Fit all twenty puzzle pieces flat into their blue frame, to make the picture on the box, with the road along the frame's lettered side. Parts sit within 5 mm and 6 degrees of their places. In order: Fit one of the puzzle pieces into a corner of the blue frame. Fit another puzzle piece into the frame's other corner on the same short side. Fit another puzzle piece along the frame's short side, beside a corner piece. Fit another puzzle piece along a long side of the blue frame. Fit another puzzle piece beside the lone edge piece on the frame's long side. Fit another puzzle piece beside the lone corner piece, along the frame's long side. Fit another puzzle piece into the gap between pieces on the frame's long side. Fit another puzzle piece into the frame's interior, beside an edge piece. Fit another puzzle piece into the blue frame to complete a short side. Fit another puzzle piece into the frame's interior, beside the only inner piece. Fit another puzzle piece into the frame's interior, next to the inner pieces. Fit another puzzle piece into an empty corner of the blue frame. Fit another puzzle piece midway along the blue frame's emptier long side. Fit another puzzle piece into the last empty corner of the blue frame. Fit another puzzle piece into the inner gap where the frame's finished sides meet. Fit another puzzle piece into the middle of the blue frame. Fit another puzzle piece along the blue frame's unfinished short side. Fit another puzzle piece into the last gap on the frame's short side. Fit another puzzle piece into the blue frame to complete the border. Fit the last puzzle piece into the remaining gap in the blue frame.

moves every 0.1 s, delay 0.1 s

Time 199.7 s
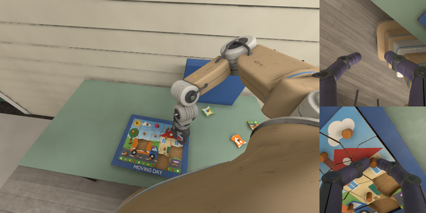C552 R524647315500600500561500421008t500489646i500513647e563551340 L400574258501600500588499548035t500526646i500474646e383492206 E469552

Rt500504499i500494498
Rt500502499i500498499
Rt500499500i500501500
Rt500497500i500503500
Rt500495500i500505500
Rt500486500i500513500
R500498500t500489500i500510500
Re496496500
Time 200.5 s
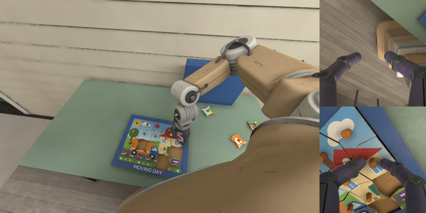C552 R524647315500600500561500421027t500478646i500521647e563551340 L400574258501600500588499548035t500526646i500474646e383492206 E469552

hold
hold
hold
R501499499
hold
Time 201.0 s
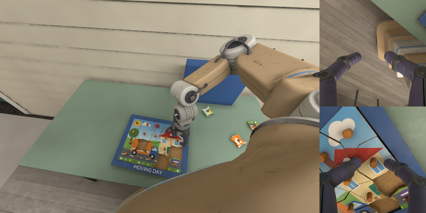C552 R524647315500600500561500421034t500474646i500525647e562550340 L400574258501600500588499548035t500526646i500474646e383492207 E469552

hold
R501497499
R501492499
R501485500
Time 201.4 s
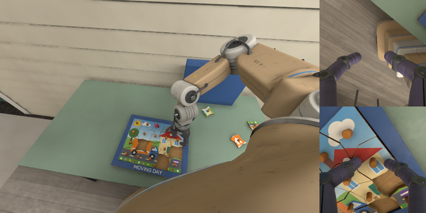C552 R524646315500600500561500421034t500474646i500525647e562550340 L400574258501600500588499548035t500526646i500474646e383492207 E469552

R505479504500501500500
R512476510500503500500
R526482522500506500500
R537492533500508500500
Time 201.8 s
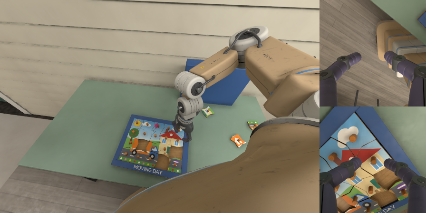C552 R527638318500600500559500419035t500474646i500525647e567544341 L400574258501600500588499548035t500526646i500474646e383492207 E469552

R544498540500509500500
R547498542500509500500
R548498543501509499500
R547498542501509499500
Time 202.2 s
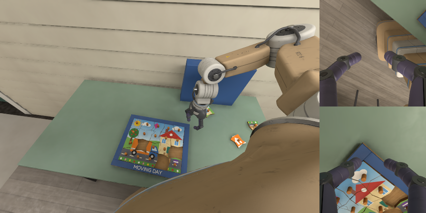C552 R545637335500600499548500412035t500474646i500525647e589541335 L400574258501600500588499548035t500526646i500474646e383492206 E469552

R546499542501509500500e528494484
R547499543501510500500
R546498541501510500500
R543498537501509499500
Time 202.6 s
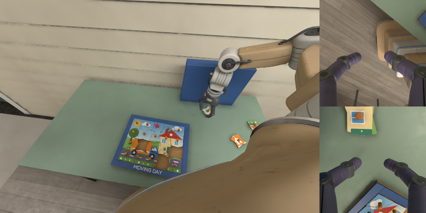C552 R565637353499600500535500406035t500474646i500525647e602539328 L400574258501600500588499548035t500526646i500474646e382492207 E469552

R531498527501506499500
R518498516501504499500
R506498506
R502498501
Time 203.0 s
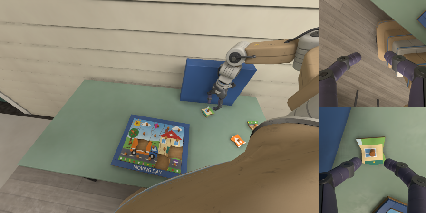C552 R576637363500600500528500404035t500474646i500525647e604539326 L400574258501600500588499548035t500526646i500474646e382492206 E469552

hold
R500499499500500500500
hold
hold
R499498498
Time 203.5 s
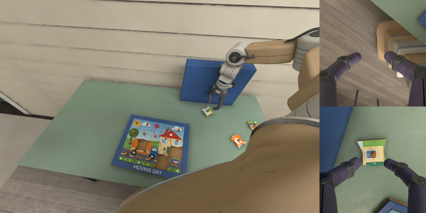C552 R576637363500600500528500404035t500474646i500525647e604539327 L400574258501600500588499548035t500526646i500474646e382492206 E469552

hold
R499503498t500506500i500494500
R497513497
R495522496t500506500i500494500
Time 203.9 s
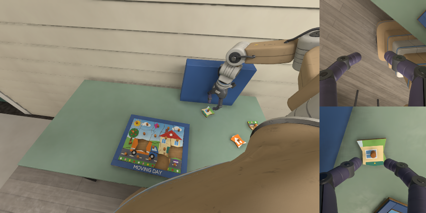C552 R576638363500600500528500404032t500476646i500524647e604539327 L400574258501600500588499548035t500526646i500474646e382492207 E469552

R496524496t500506500i500494500
R498519497t500506500i500494500
R499510498t500506500i500494500
R500504499t500506500i500494500
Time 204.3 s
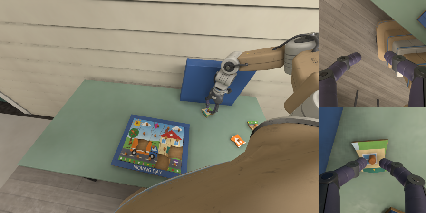C552 R575647362500600500528500404016t500484646i500517647e600543329 L400574258501600500588499548035t500526646i500474646e383492206 E469552

R500500499t500506500i500494500
Rt500501499i500498499
Rt500504498i500493497
Ri500492496
Rt500506498i500492497
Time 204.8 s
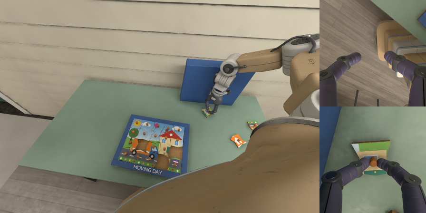C552 R575649362500600500528500404008t500488646i500513647e600544329 L400574258501600500588499548035t500526646i500474646e383492206 E469552

hold
hold
Rt500505498
hold
R499497498
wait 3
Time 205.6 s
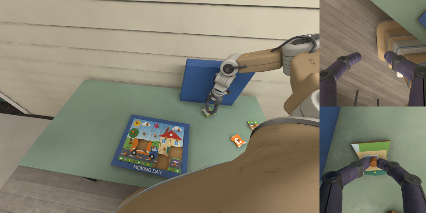C552 R574649362500600500528500404008t500488646i500513647e600543329 L400574258501600500588499548035t500526646i500474646e382492206 E469552

R500493499
R499486498
R494478493500501500500
R488475486500503499500
R478477473500507499500e503490499
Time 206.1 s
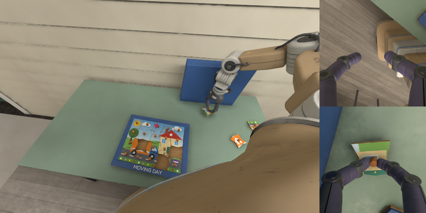C552 R574644361500600500527500404008t500488646i500513647e602542328 L400574258501600500588499548035t500526646i500474646e382492206 E469552

R468483462499510500500
R462491455499512500500
R461496453499513500500
R461499453499513500500
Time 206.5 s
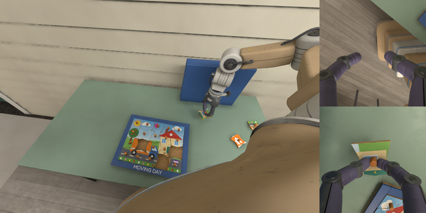C552 R562637348501600501515500401008t500488646i500513647e602539328 L400574258501600500588499548035t500526646i500474646e383492207 E469552

R460499452499513500500
R460499452499513500500e461506520
R461499452500513501500e453505520
R460499453500513501500e444507519
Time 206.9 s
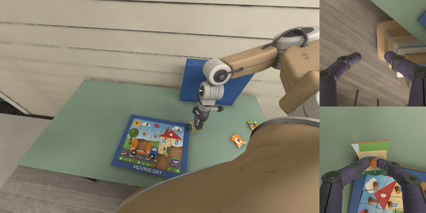C552 R546637329501600500497500400008t500488646i500513647e591542334 L400574258501600500588500548035t500526646i500474646e383492207 E469552

R461499453499513500500
R461499453499513500500e427508510
R464499456499512500500e426502503
R474502467499510500500e445504497
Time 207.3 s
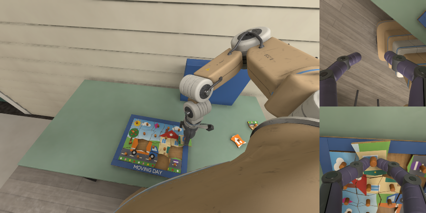C552 R529638310501600501479501402008t500488646i500513647e564545341 L400574258501600500588500548035t500526646i500474646e383492207 E469552

R484504479500506500500e466506496
R493504490500503501500
hold
R501499499
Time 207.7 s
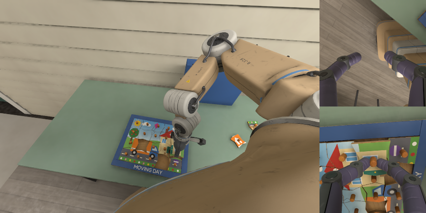C552 R522639300501600501470501405008t500488646i500513647e547547340 L400574258501600500588499548035t500526646i500474646e383492207 E469552

hold
hold
R500501500
R500504500
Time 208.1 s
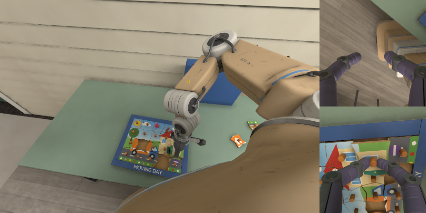C552 R521639300500600500469500405008t500488646i500513647e547547340 L400574258501600500588499548035t500526646i500474646e383492207 E469552

R501505500500501500500
R501505500
R500505500
R500505500
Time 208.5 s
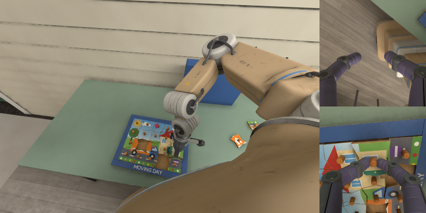C552 R521642300500600500469500405008t500488646i500513647e548549339 L400574258501600500588499548035t500526646i500474646e383492207 E469552

R501505500
R501504499
R501504499
R500505499
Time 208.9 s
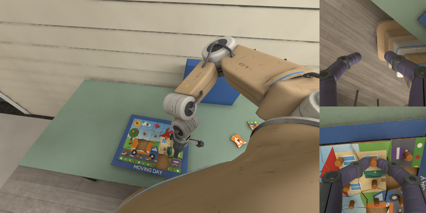C552 R521644301500600500469500405008t500488646i500513647e548551339 L400574258501600500588499548035t500526646i500474646e383492207 E469552

R500505499
R500503499
R501501500
R501500500
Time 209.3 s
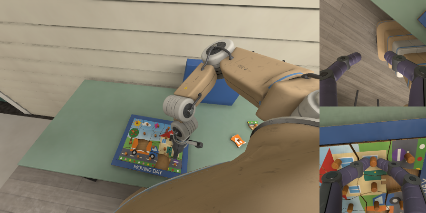C552 R521646300500600500469500405008t500488646i500513647e548553339 L400574258501600500588499548035t500526646i500474646e383492207 E469552

hold
hold
R501499499
hold
hold
R502500499
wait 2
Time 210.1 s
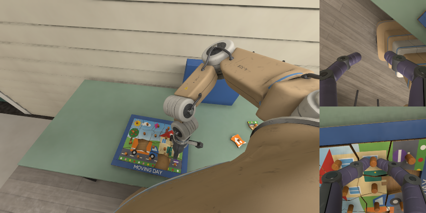C552 R521647301500600500468500405008t500488646i500513647e549553339 L400574258501600500588499548035t500526646i500474646e383492207 E469552

Rt500504499i500494498
Rt500501499i500498499
Rt500499500i500501500
R501499500t500497500i500503500
Rt500495500i500505500
Rt500487500i500513500
Ri500510500
hold
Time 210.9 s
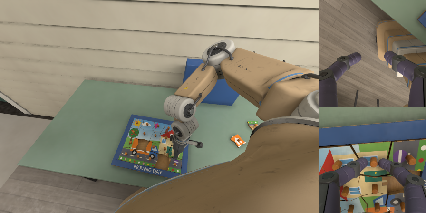C552 R521647301500600500469500405021t500482646i500519647e549553339 L400574258501600500588499548035t500526646i500474646e383492207 E469552

Rt500498500
hold
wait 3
R501498499
R501497499
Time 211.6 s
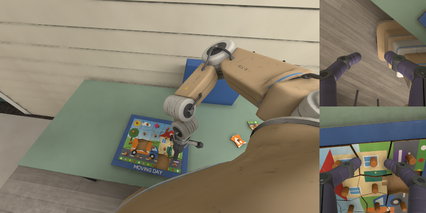C552 R521647301500600500468500405035t500474646i500525647e549553339 L400574258501600500588499548035t500526646i500474646e383492207 E469552

R501492499
R501486500500501500500
R507479503500503500500
R515476508500506500500
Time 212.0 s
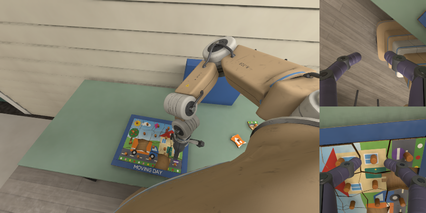C552 R522643301500600500468500405035t500474646i500525647e549551339 L400574258501600500588499548035t500526646i500474646e383492207 E469552

R532482517500513500500
R548492526499520500500
R560498530499524500500e593489488
R562499529500524500500e592487476
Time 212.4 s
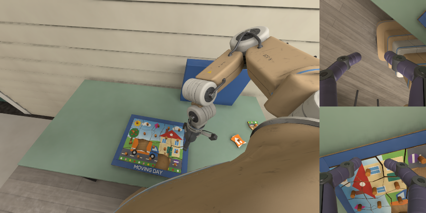C552 R537637309500600499448499415035t500474646i500525647e568545341 L400574258501600500588499548035t500526646i500474646e383492207 E469552

R563499527500524500500
R564499526500525499500
R565499525501526499500
R565499523501526499500
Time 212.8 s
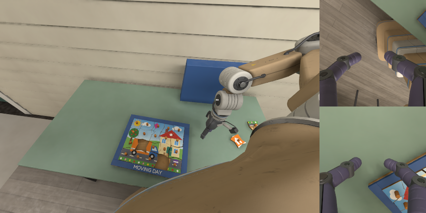C552 R562637320500600499422499437035t500474646i500525647e604540326 L400574258501600500588499548035t500526646i500474646e382492207 E469552

R566499521501526499500
R567499519501525499500
R568499517501525499500
R566499514500525499500e516502465
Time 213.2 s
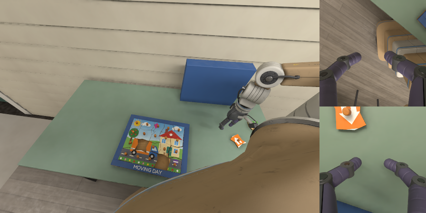C552 R589638329499600499405499470035t500474646i500525647e624539304 L400574258501600500588499548035t500526646i500474646e382492207 E469552

R566499512500525499500e511503472
R567498511501526499500e508502480
R566498509501524499500e504500490
R562498507500522499500e500499497
